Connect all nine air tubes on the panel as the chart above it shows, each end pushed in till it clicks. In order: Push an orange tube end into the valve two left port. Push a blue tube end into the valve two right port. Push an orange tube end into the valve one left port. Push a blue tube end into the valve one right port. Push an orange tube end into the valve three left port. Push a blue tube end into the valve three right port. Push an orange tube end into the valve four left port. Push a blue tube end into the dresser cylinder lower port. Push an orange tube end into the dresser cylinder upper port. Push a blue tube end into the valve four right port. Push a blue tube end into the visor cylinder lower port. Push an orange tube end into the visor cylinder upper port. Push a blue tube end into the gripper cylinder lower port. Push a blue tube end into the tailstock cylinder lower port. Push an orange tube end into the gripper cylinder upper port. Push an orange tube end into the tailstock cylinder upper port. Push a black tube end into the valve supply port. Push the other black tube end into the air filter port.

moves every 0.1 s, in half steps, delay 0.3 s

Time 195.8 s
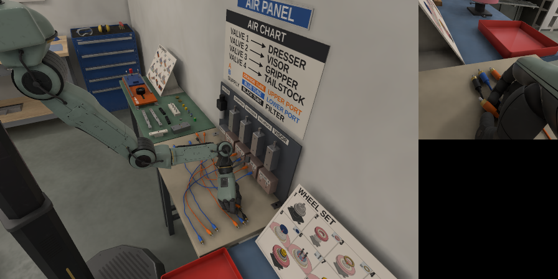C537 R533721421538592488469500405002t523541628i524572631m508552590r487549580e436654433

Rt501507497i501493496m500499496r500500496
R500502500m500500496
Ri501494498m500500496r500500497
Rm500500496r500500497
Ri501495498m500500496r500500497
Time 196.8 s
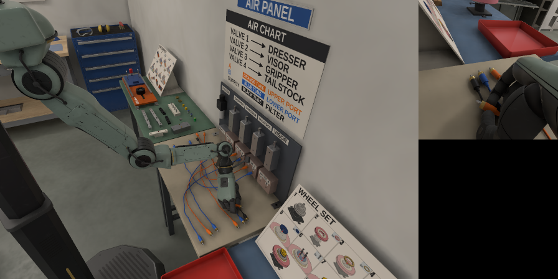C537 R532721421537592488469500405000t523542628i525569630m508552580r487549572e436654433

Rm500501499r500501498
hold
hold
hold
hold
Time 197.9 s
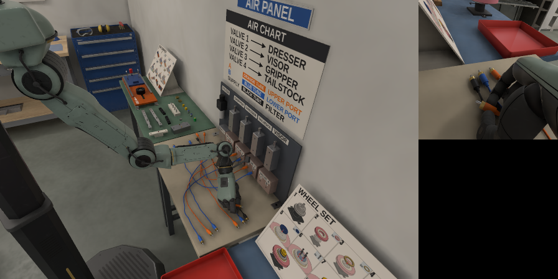C537 R532721421537592488469500405000t522542628i524569630m508554576r487551567e436654433

R500496500
R500486500502498501500
R500474500502494501500t501506498i501494497r500501500
R500464500504492501500t501504498i501496498
R498454501506490500500t501504499m500500501r500500501
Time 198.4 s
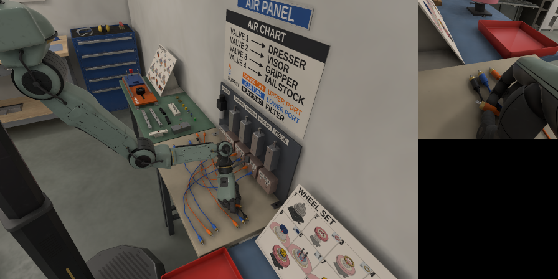C537 R532720421537592488470500405000t522542628i524569631m508554576r487551567e436654433

R500444500508486500500i501497499
R500434500509480502500i500496498m500500502r500499502
R501424502511476503500t501505498m500500501r500500501
R499420504513474502500t501506497i501495497m500500499r500500499
R500418506515472502500t501507497i501494497
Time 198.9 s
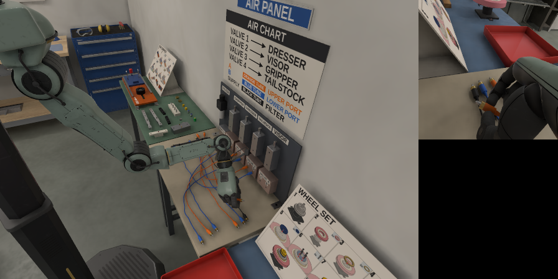C537 R532710421537593496478505403001t522542629i525569631m508554577r487551568e431657431

R502418512515472502500i501493497
R503422516515472502500t501508497
R508442527515472502500r500501500
R512468534513474502500
R517504537513476502500t502506497i501494497
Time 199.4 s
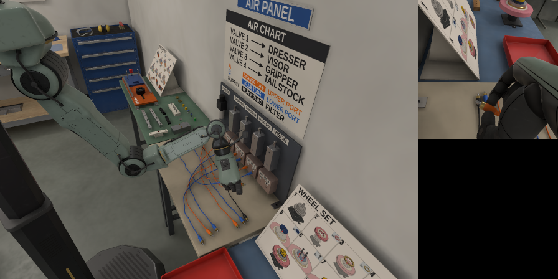C537 R532687424534592518503518402000t522542628i524569631m508554576r487551568e428659427

R524538537513476502500
R527562534515476502500t502505498i501495498
R530574529515476500500i501495497
R530580522511482501500t501506497i501494497
R527578521506490500500t501507497i501493497
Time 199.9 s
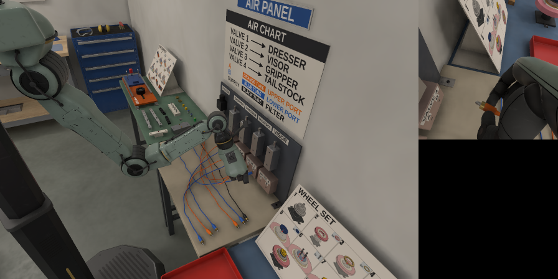C537 R536683434525590537526530408000t522542628i524569631m508554576r487552568e432657426

R525570520504496499500t501508497
R522558516501498498500
R516542510i501493496
R508528506t502507497
R503514503
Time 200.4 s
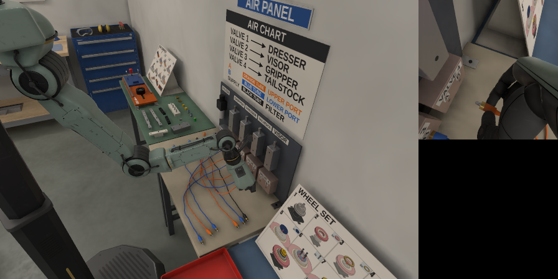C537 R543703441517586548539539416000t521543628i524569631m508554576r487552568e434656425

Rt502506497i501494497
R500502500t502504498i501496498
Rt502503499i501497499m500500501r500499501
Rt502504498i501496498m500500502
R506502505501502502500t502507497i501493496
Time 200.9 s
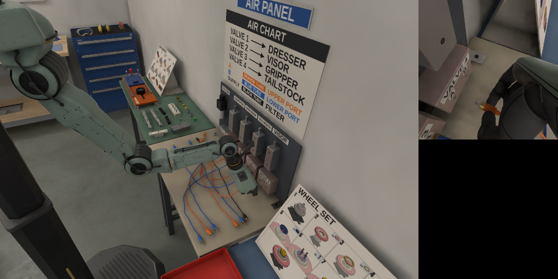C537 R546709443518586548540538416000t521543628i524569631m508554576r487552568e435656425

R514502512499504502500t501508497i501492496m500500499
R520502517499504502500r500500499
R522504516499504502500
R518504511t502508497
R515500508
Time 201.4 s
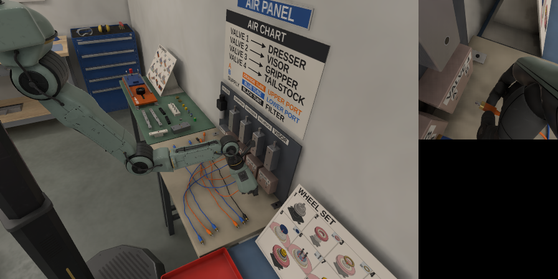C537 R548710445518586547538538416000t522543628i524569630m508554577r487551569e438653427

R512498507
R510500505
R507502504
R507498504
R507498502
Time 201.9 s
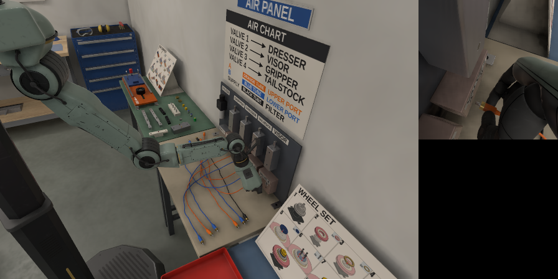C537 R552711447518587547536538415000t521543628i524569631m508554576r487551568e443650429

R507498504500500500500
R507496504t502509496i502491495r500501500
R508496506t502511495i502489494
R512496507500500500500t503512494i503487493
R515496508t503513493i503486492
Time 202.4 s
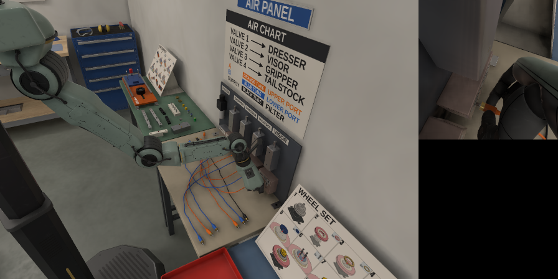C537 R554711448518587547536538415000t521543628i524569631m508554576r487551568e445648429

R519496509t504515493i503484491
R520496511t504515493
R518494511t506515493
R516494510t505515493
R511496507
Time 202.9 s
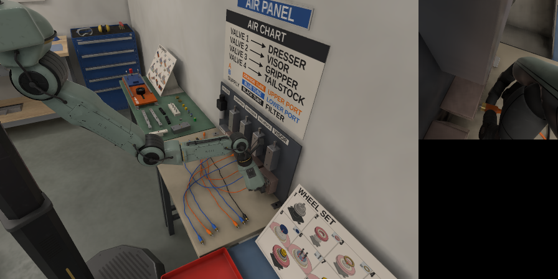C537 R556711448517587546535539415000t520545627i525569630m508554576r487552568e447647430

R506496506
hold
R506496506
hold
hold
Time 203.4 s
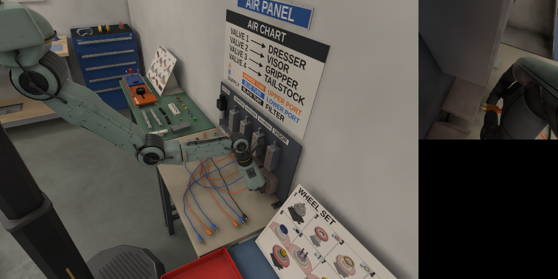C537 R556711448518587546535539415000t519545627i524569630m508554576r487552568e447647430

R502494508
R498494509
hold
R505496509
R510496512
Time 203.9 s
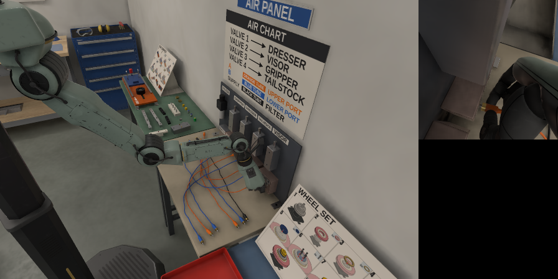C537 R555711448518587546535539415000t520545627i524570631m508554576r487552568e446647430

R515494514
R517494514
R519494513
R514496511
R513496509
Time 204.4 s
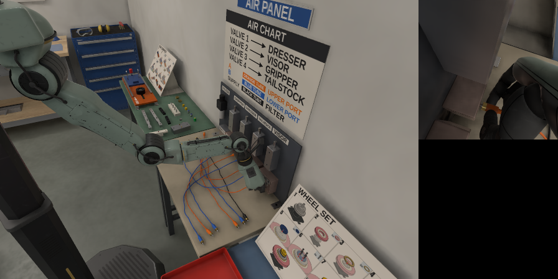C537 R556710449518587546535539415000t520545627i524570631m508554576r487552568e448646430

R514496511
R512496511
R507496510
R504496507
R504496507
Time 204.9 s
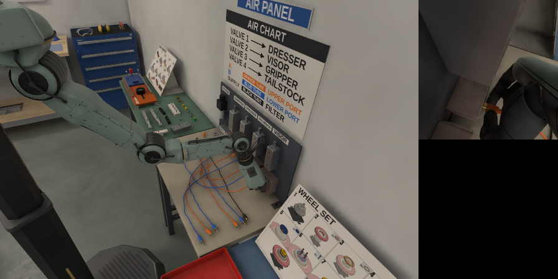C537 R556711449518587546535539415000t519545627i524570631m508554576r487552568e448646430

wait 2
Rt502508497i502491496
Rt499500500i500499500
Rt500499500i499500500
Ri500500499
R503500503t501499500
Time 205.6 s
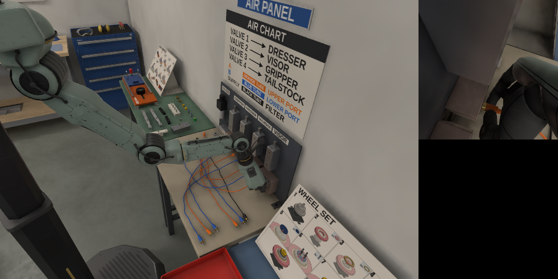C537 R556711449518587546535539415000t520545627i524570631m508554576r487552568e447646430

Ri500499499
R500498500t501494500i500503499m500500501r500500501
Rt501491501i499506499m500499506r500498505
Rt502493501i500506499m500500507r500497508
Ri500503500m500500507r500497508
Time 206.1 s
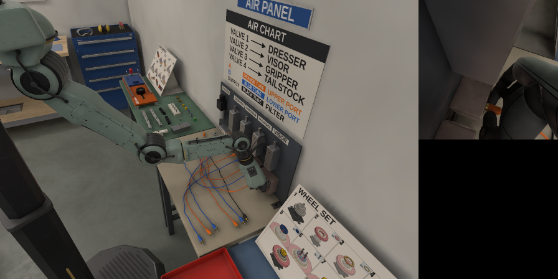C537 R557710450518587547536538415001t520543628i524573631m508554576r487552568e448646430

R498498499m500500507r500499506
R494494495i500499500r500500504
R491490490m500500504r500500502
R488484487500502500500
R482480482498506501500
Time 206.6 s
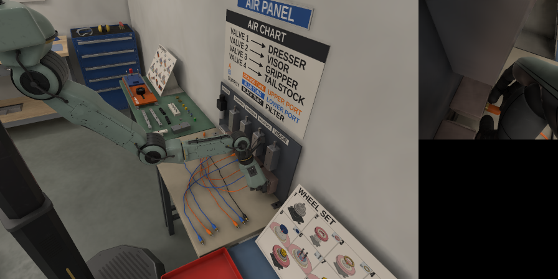C537 R557710450518587547536538415012t522535629i524579630m508553586r487548577e448646430

R477476480494510502500
R467474474492516502500
R457472469492522502500
R448474459490526503500
R441478455487528504500
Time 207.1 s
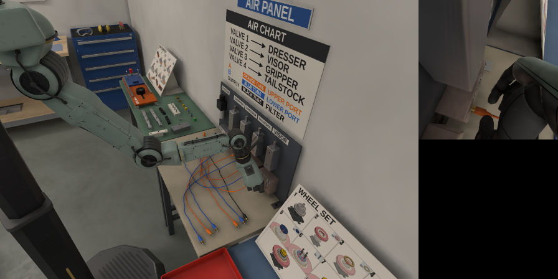C537 R552704445520588543530536412012t522535629i524578630m508553590r487548579e442651429

R436484453487528504500
R435488451487530504500
R437494450487530504500
R437498450487530504500
R436504448487530504500
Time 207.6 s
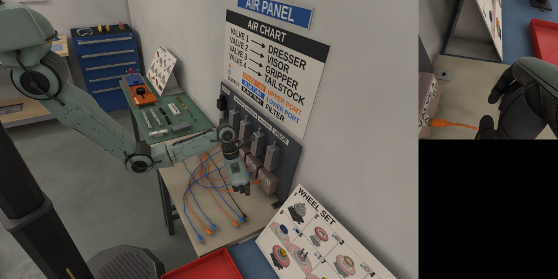C537 R538699434527592530509528404012t522535629i524578630m508553590r487548579e434656428

R439506450487530504500
R439510450487530504500
R439516450485530505500
R441524449485530505500
R447528449486530502500
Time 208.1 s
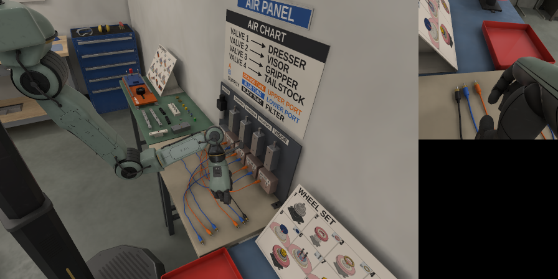C537 R519698417530595508478516404012t522535629i524578630m508553590r487548579e422662425

R453532454489528503500
R463536461489524503500
R475532472490520503500
R485524484494514502500
R493514492496506501500
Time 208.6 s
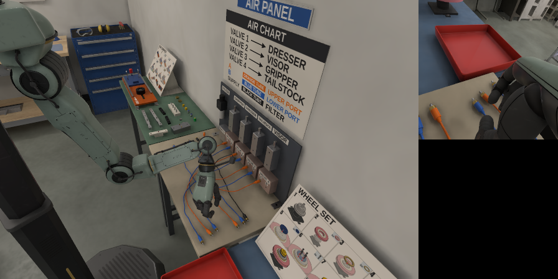C537 R505705404528596491454505411012t522535629i524578630m508553590r487548579e416664423

R497506497498502501500
R500500500
hold
hold
hold
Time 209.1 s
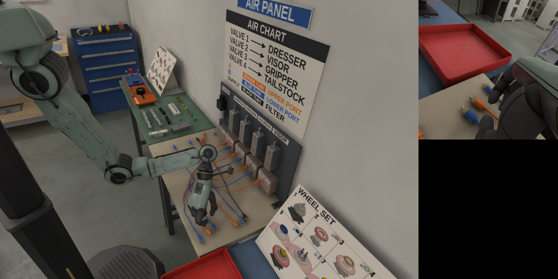C537 R501710399525595483445500417012t522535629i524578630m508553590r487548579e416665422

hold
R501498502
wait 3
R509508495493496504500
R520516490488492508500
R524522489486490508500
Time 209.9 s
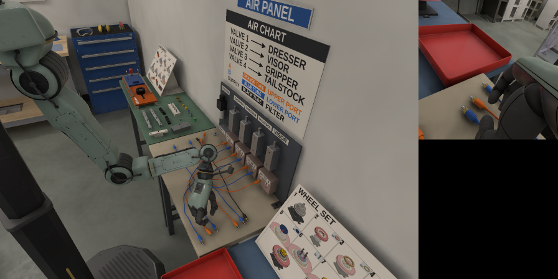C537 R501710400525595483445500417012t522535629i524578630m508553590r487548579e416664423

R522524489486490508500
R515522493491494505500
R506520498496498501500
R502518501
R503514503
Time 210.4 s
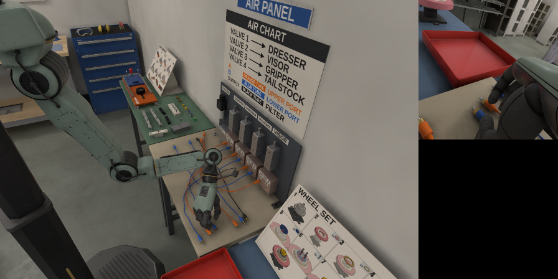C537 R506715397520595475451488414012t522535629i524578630m508553590r487548579e421662424

R509506508
R513502509
R512502507506500498500
R510506505511500495500
R507508504514500492500
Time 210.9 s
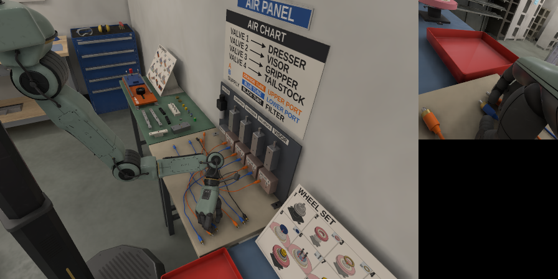C537 R508719397520594473452486414012t522535629i524578630m508553590r487548579e423661425

R503508503518500490500
R501504502512500492500
hold
hold
hold
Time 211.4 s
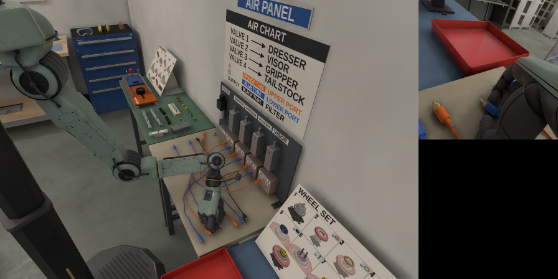C537 R510721399525595483451498413012t522535629i524578630m508553590r487548579e423662423

R502500499
hold
hold
Rt501501500
R500502500t501502500i500498500m500500499
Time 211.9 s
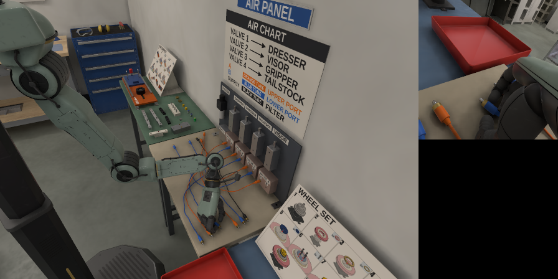C537 R510721399527595485451500413012t522535628i524578630m508553590r487548579e422662423

Rt501504499i501496499m500500496r500500497
Rt501507498i501493498r500500496
Rt500506498m500500496
Rt500505499i500496499m500500496r500500497
Rt499496501i499504502m499500504r500500503
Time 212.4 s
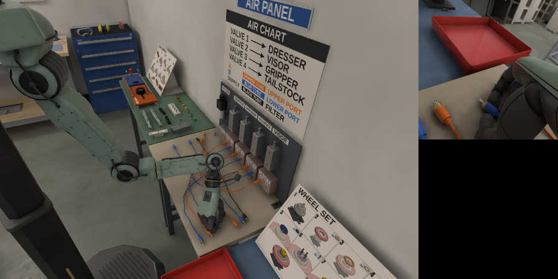C537 R511721399527595485451500413005t523539627i524574629m508553586r487549577e422662423

Rt499494503m500499505r500500505
Rt499494502i499504502m500499504
Rt500498501m500500502
R499502502i500499500
Rt500499501i500499500
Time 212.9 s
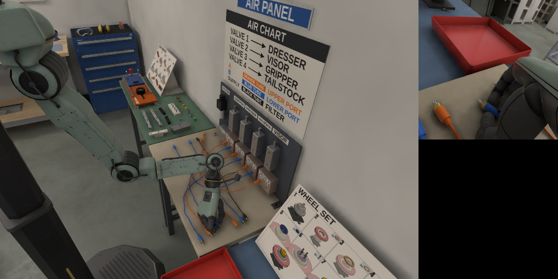C537 R511721399527595485451500413007t522538628i524576630m508552589r487548579e422662423

R500502500
hold
Ri500499500
Rt500503500i501495500
Rt500504500
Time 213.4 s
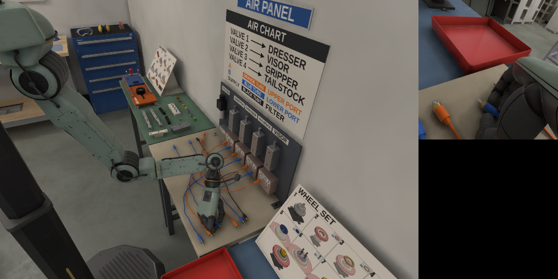C537 R510721400527595485451500413007t523538628i524575631m508552590r487549580e422662423

Ri501495500
Rt499503500i500495500
Rt500499500i500498499
Rt500502498i500497497m500500497r500500497
Rt500505497i501495496m500499496r500500496
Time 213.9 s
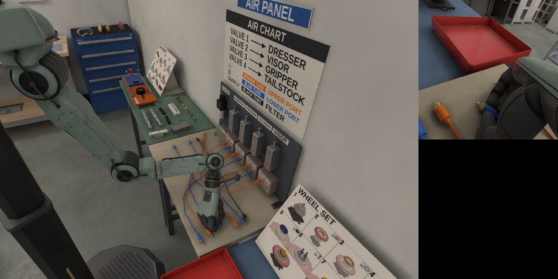C537 R510721400527595485451500413001t523541628i525570631m508552590r487549580e422662423

Rm500500496
Rt501504499i501496499m500500496r500500497
Rt500502500i500498500m500500496r500500497
Rt501502500m500500496r500500497
Rm500500496r500501497
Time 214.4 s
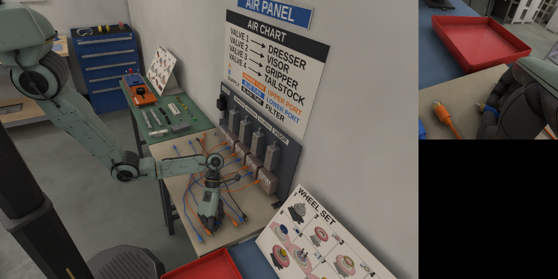C537 R510721399527595485451500413000t522541627i525568629m508552585r487549576e422662423

Rm500501497r500501497
R497498503
R491494505
R486488508500498500500
R479482515
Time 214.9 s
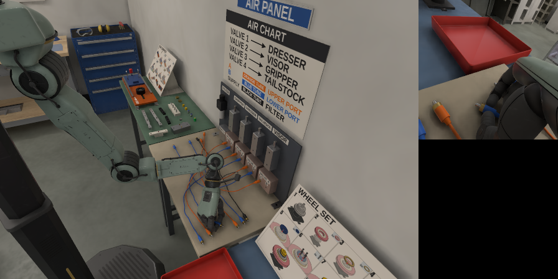C537 R510721400527595485451500413001t522541628i524569630m508553579r487550571e422662423

R473476521500494500500
R469470528500488500500t501503499i501496499r500501499
R466468540498482501500t501504499m500500499
R464464548498476499500t501505499i501495498m500501498r500501498
R467462556498474499500t501506498i501495497m500501498
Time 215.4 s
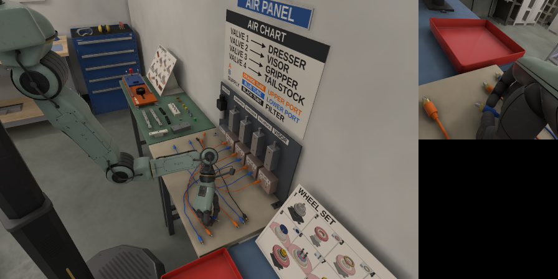C537 R505716404527595486455500411001t522541628i524569630m508553579r487550570e417664423

R472460565498472499500i501494497
R478462572499472498500t501506497i501493496m500500499r500501499
R485464576499470498500
R493466581498470499500t501507498m500500499
R500466584498470501500i501493497
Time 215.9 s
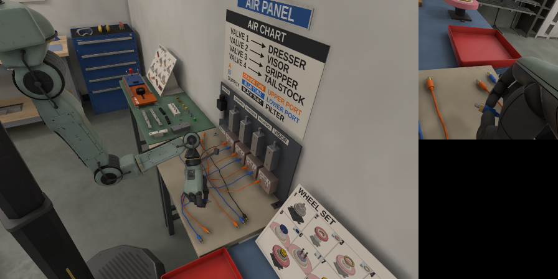C537 R496705419531594491477498403000t522542628i525568631m508554577r487551568e404668424

R510466587498468501500
R516468587496466501500
R524470585496468501500
R529470583498470501500
R536470579499470502500t502506497
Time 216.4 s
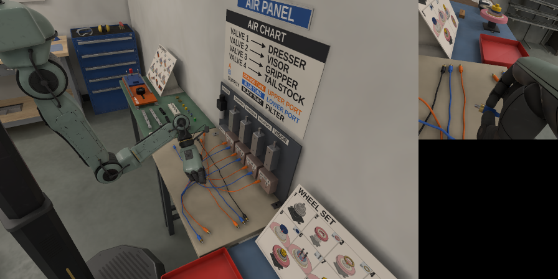C537 R496696443534594498506495400000t522542628i524568631m508554576r487552568e401668428

R541474573497470503500t502507497
R549474571497474503500
R554474569499480502500
R558474566499488502500
R560476561501494502500
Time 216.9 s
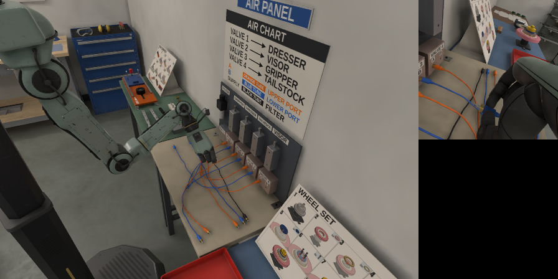C537 R506688465531595503535492407000t522542628i524568631m508554576r487552568e409665437

R557478552
R551482539500500500500
R539486526
R526490517
R513496509t502506498i501494497
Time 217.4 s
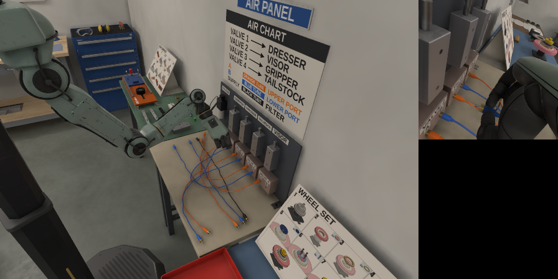C537 R522682481528596504542492410000t522542628i524568631m508554576r487552568e424655451

R503498503t502504499i501496498
Rt502503499i501497498m500500501
Rm500500502r500499501
R500500500r500499502
hold
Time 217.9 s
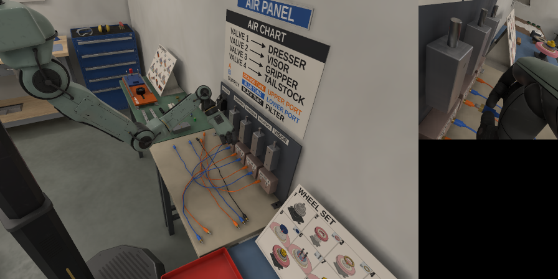C537 R527680485529596504542491410000t523542629i525568631m508554576r487552568e430650455

Rm500499501
R505500503500498500500t501506497i501493496
R512500507501498498500t501508497i501492496m500500499r500500499
R518500511501498498500
R519500515501496498500m500501498r500501499
